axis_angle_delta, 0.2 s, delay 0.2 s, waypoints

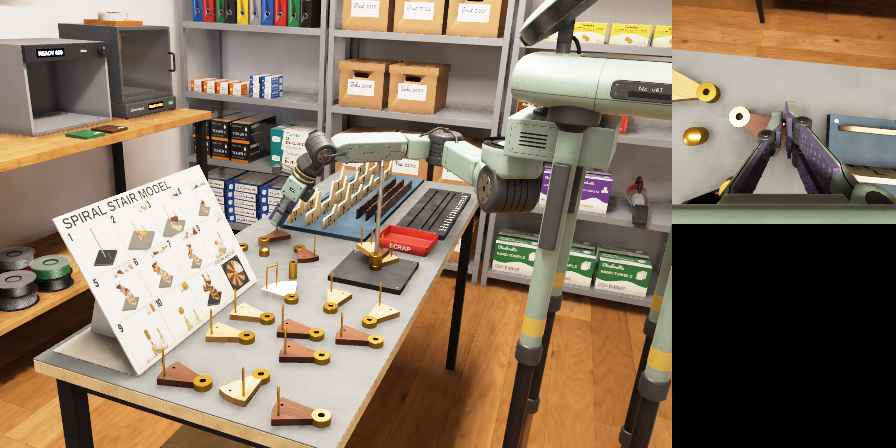R 837 18 54, 49 10 -87, 21 -98 0, 3. Base. Camera -26 1309 604, 44 -83 -34, -88 -48 4

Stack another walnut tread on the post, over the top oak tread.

position: -2.2 -0.1 3.0; rotation: 0.01 -0.02 1.00 10.5; gripper: 0.0
base: 0.0 0.0 0.0
